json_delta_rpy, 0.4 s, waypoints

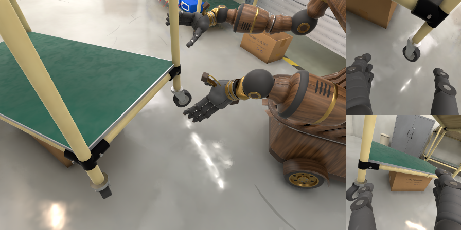R 614 -89 380, 57 81 -13, 79 -49 38, 126, tips 0 -75 145, 23 74 147, 0 74 147, -23 74 147. L 442 172 275, 63 -33 -70, -11 -93 34, 126, tips 0 76 145, 23 -74 146, 0 -74 147, -23 -74 147. Camera 378 721 743, 19 -67 -72, -94 -33 6

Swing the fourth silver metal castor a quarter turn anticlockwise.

{"right": {"position": {"x": 0.1, "y": 0.0, "z": 0.1}}, "left": {"position": {"x": 23.6, "y": -3.6, "z": -71.8}, "rotation": {"roll": -5.1, "pitch": 3.0, "yaw": 6.2}, "thumb": {"thumb_x": 0.0, "thumb_y": 0.1, "thumb_z": -0.1}, "index": {"index_x": 0.0, "index_y": 0.0, "index_z": 0.8}}}
